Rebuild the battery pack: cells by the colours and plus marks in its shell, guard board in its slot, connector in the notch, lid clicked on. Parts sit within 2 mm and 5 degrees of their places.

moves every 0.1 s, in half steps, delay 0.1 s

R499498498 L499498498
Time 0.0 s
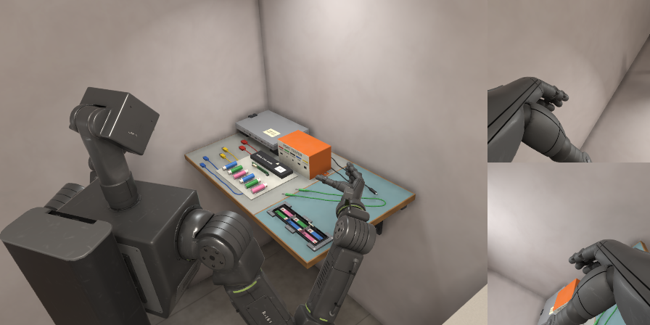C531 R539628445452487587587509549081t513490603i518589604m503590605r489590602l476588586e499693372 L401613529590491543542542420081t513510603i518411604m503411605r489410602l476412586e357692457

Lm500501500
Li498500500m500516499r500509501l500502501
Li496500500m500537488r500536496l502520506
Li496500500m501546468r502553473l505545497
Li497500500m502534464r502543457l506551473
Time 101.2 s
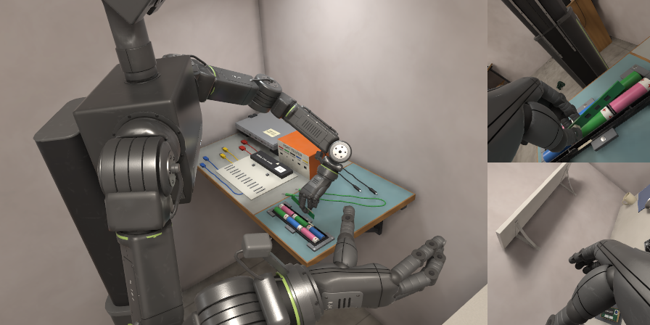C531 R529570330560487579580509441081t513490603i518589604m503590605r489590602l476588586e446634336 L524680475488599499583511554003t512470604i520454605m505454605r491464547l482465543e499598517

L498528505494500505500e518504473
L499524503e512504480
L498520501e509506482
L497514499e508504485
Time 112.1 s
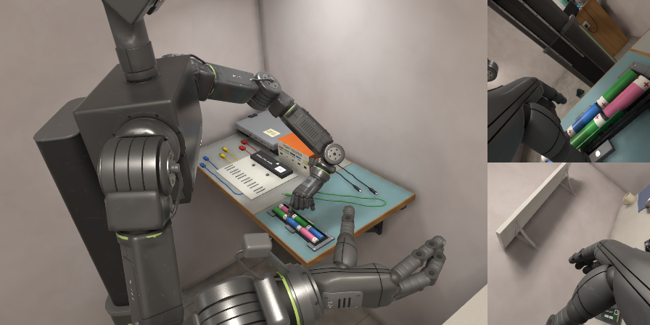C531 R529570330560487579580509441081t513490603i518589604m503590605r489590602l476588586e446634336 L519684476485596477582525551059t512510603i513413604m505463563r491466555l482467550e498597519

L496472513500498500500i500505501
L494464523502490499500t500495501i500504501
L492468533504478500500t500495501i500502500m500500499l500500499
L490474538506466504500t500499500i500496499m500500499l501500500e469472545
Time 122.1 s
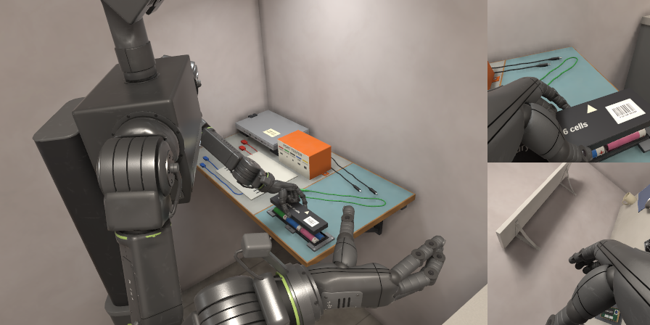C531 R529570330560487579580509441081t513490603i518589604m503590605r489590602l476588586e446634336 L516680475531582451416500446034t513493605i513430606m505462553r491464547l481464543e433613530

hold
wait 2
L498514496503500501500
L499526494
L499532494
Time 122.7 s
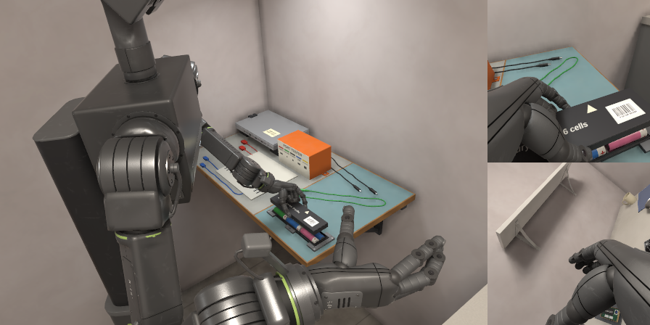C531 R529570330560487579580509441081t513490603i518589604m503590605r489590602l476588586e446634336 L516681475531582452416500446034t513493605i513430606m505462553r491464547l481464543e433614530

L498528496
L497518499
hold
hold
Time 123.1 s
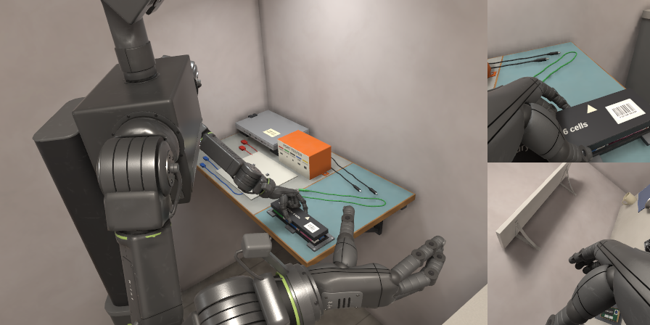C531 R529570330560487579580509441081t513490603i518589604m503590605r489590602l476588586e446634336 L516686474531582452416500446034t513493605i513430606m505462553r491464547l481464543e433617527

hold
L499506498
L501510497499500503500
L499514498
L500512500
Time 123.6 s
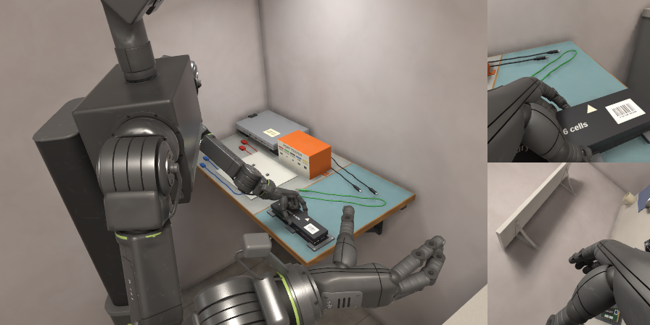C531 R529570330560487579580509441081t513490603i518589604m503590605r489590602l476588586e446634336 L516687474531582452416500446034t513493605i513430606m505462553r491464547l481464543e433617527

L498510501
L498506501
L498504501
L500504500t501486499i500514499
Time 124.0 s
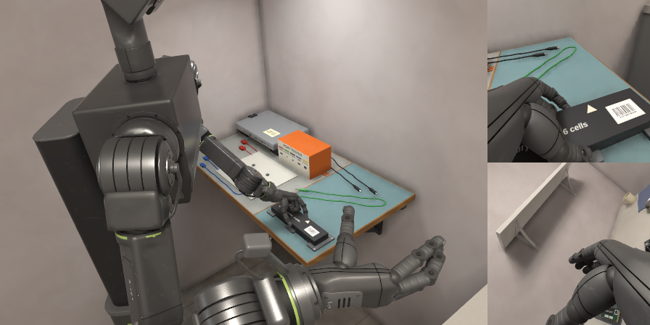C531 R529570330560487579580509441081t513490603i518589604m503590605r489590602l476588586e446634336 L516689474530583452416499446034t513493605i513430606m505462553r491464547l481464543e433618526

Lt500495500i500505500
Lt500501500i500499500
Lt500501500
Lt500502500i500498500
Lt500502500i500498500
Lt500503500i500497500
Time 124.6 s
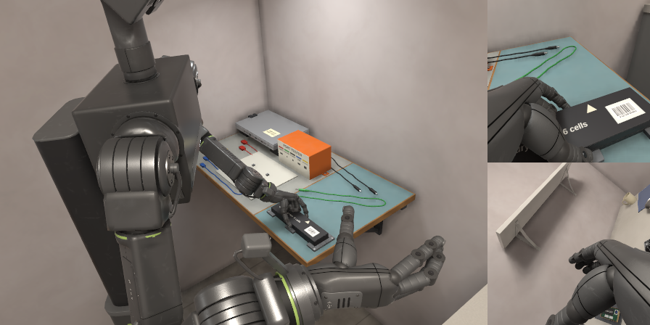C531 R529570330560487579580509441081t513490603i518589604m503590605r489590602l476588586e446634336 L516690474530583452416499446039t513496605i513427606m505462553r491464547l481464543e433618526

Lt500502500i500497500m500500501r500501501l500501501
L497498499m500501504l501502504
L497488499m500502506r500501505l500501503
L498476501t500498500i500502500m500501508r500501508l501502506
L498470501t500492500i500508500
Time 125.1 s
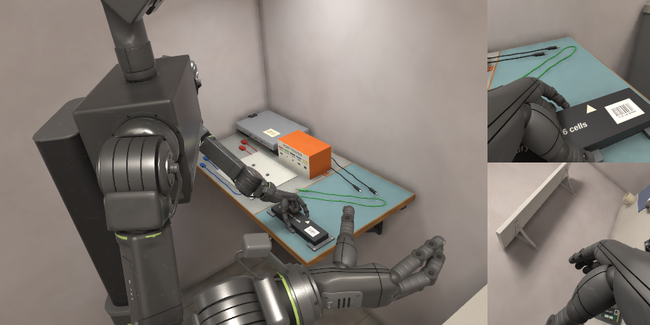C531 R529570330560487579580509441081t513490603i518589604m503590605r489590602l476588586e446634336 L516689474530583452416499446041t513498605i513424606m505464558r491466550l482466546e433618526

L498472501t500489500i500511500
Lt500490500i500510500l500500501
Lt500493500i500505500
Lt500498500i500503500
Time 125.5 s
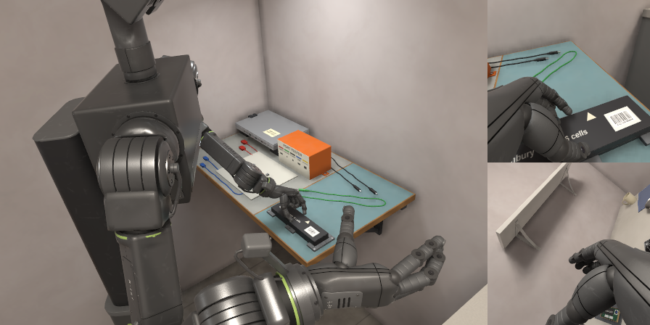C531 R529570330560487579580509441081t513490603i518589604m503590605r489590602l476588586e446634336 L516685474530583452416499446025t513487605i513436606m505463562r491466555l482468550e434616528

Lt500498500i500504500
Lt500496500i500506500
hold
Lt500498500i500502500
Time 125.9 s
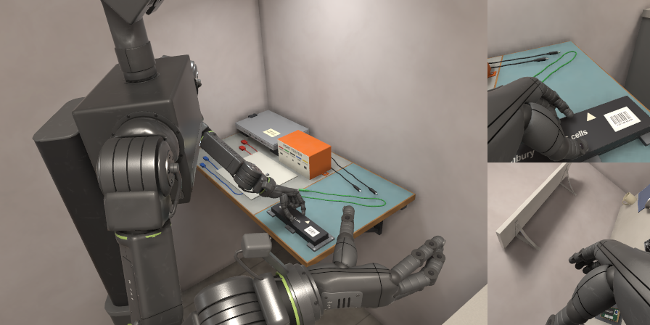C531 R529570330560487579580509441081t513490603i518589604m503590605r489590602l476588586e446634336 L516685474530583452416499446019t513483605i513441606m505463562r491466555l482468550e434616528

Lt500494499i500506499m500500499r500500499
Lt500497500i499500500m499500500r501500500
Lm500500501
Li500498500m500500501
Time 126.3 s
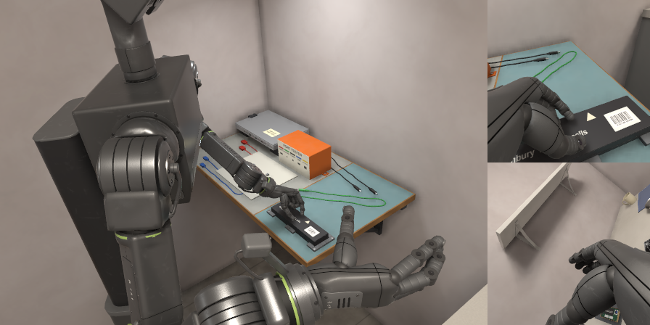C531 R529570330560487579580509441081t513490603i518589604m503590605r489590602l476588586e446634336 L516685474530583452416499446013t513479605i513443606m505464562r492466555l482467550e434616528

hold
Lr499500500
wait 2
L500504500502500499500
L500510500
L500518500
L498522501
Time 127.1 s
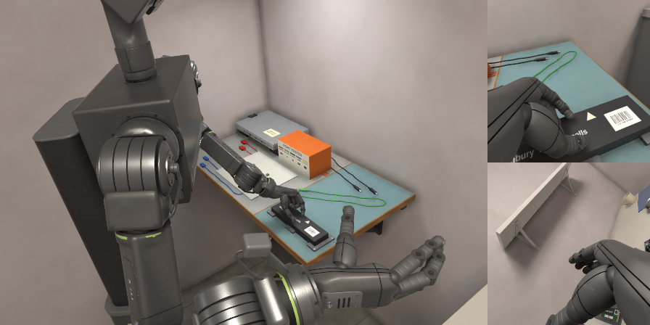C531 R529570330560487579580509441081t513490603i518589604m503590605r489590602l476588586e446634336 L516685474530583452416500446013t513479605i513443605m505464563r491466555l482467550e434616528

L497522499
L497522499
Lt497501500
Lt496501500i498500500
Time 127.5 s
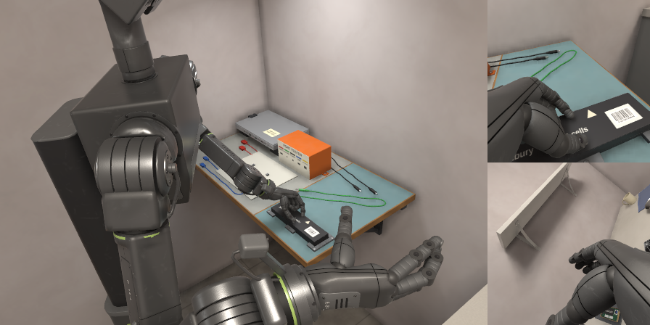C531 R528570330560487579580509441081t513490603i518589604m503590605r489590602l476588586e446634336 L516687474531582452416501446013t515478605i514442605m505464563r491466555l482467550e433617527

hold
Lt495501500
Lt495501500
L499516498t496499500
L497498499t498493499i500506499m500500498r500500499l500500499
L494474501501498502500t498491498i500508498r500500498l501500498
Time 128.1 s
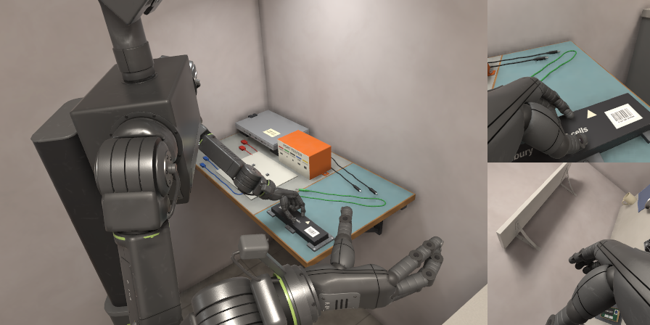C531 R528570330560487579580509441081t513490603i518589604m503590605r489590602l476588586e446634336 L516687474531582452416501446013t515478604i513442605m505464563r491466555l482467550e433617527

L481440503503496496500t498501501i500500501e479472522
L465408506504492491500t499523503i499478503m500500501r500500501l501500500e465456529
L442394509509490487500t500534501i499466500l500500501e447446529
L428392512510486484500t500530497i500472497
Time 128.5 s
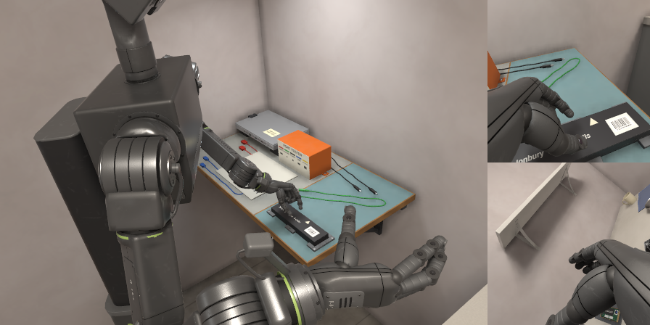C531 R530570330560487579580509441081t513490603i518589604m503590605r489590602l476588586e446634336 L513677475534583455417503444027t513487607i513432608m505464562r491466554l482467549e431613530

L421404513512486480500l500500501
L421418513512484479500
L434436511511486481500
L446454509508488485500t500501500
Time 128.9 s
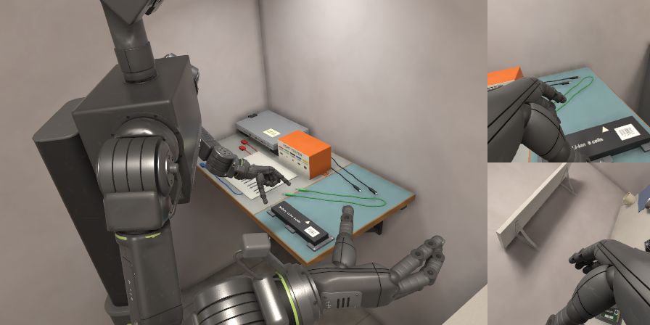C531 R529570330560487579580509441081t513490603i518589604m503590605r489590602l476588586e446634336 L500662477546581464423516438060t513510603i513411604m505464562r491466555l482468550e421603534

L467474505
hold
hold
hold
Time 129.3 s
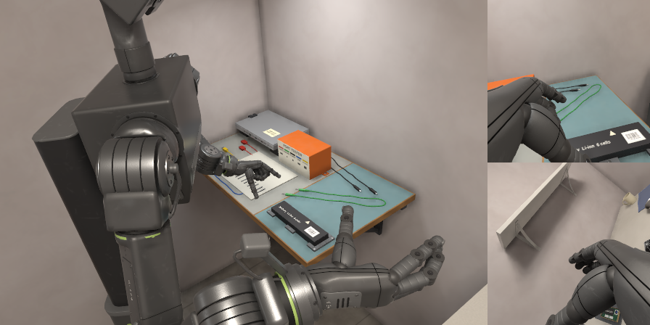C531 R529570330560487579580509441081t513490603i518589604m503590605r489590602l476588586e446634336 L495657478551580468426521436061t513511603i513411604m505464562r491466555l482468550e415599534

hold
hold
hold
hold
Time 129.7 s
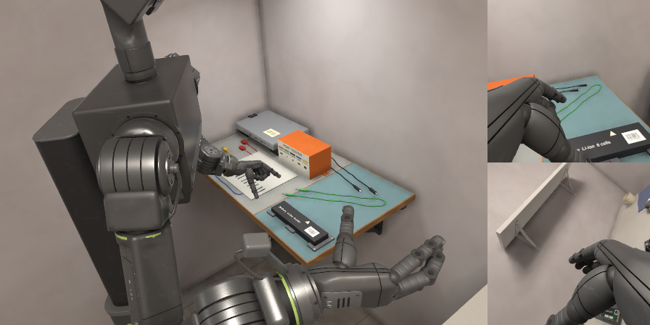C531 R529570330560487579580509441081t513490603i518589604m503590605r489590602l476588586e446634336 L495657479551580468426521436061t513511603i513411604m505464562r491466555l482468550e415599534

hold
hold
hold
hold
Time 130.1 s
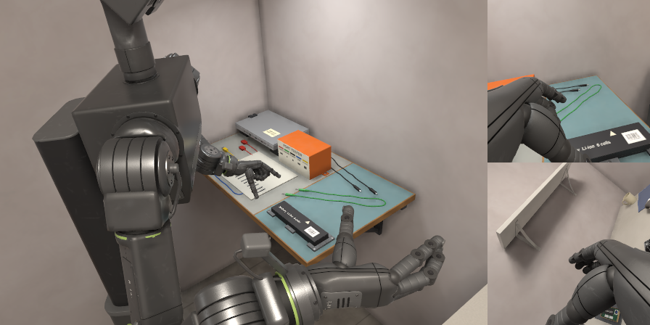C531 R529570330560487579580509441081t513490603i518589604m503590605r489590602l476588586e446634336 L495657479551580468426521436061t513511603i513411604m505464562r491466555l482468550e415599534

done
